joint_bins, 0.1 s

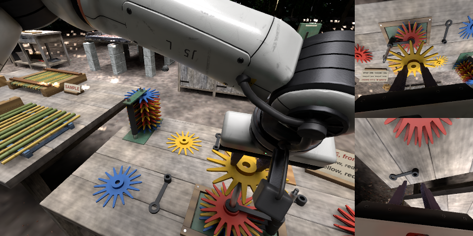R joints 104 57 -127 73 -97 90 -46, 449 -571 76, -25 -44 -86, 87 -49 0, 46. L joints 131 7 -105 109 -84 76 -78, 432 -23 257, 50 3 -87, -5 100 0, 41. Torso joints 321. Base. Camera 153 32 530, 78 29 -55, 35 -94 0

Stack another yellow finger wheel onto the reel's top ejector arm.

128 128 128 128 128 128 128 92 127 127 127 129 126 127 130 59 128 128 128 128
